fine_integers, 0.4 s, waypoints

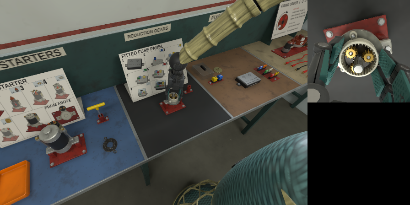R 653 -7 95, 0 0 -100, -50 -87 0, 58. Camera 174 343 730, 58 -27 -77, -43 -90 -1
65254,-687,9543,-30348,8098,-6,5756

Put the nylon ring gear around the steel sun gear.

65243,-720,9528,-30351,8090,-38,6971
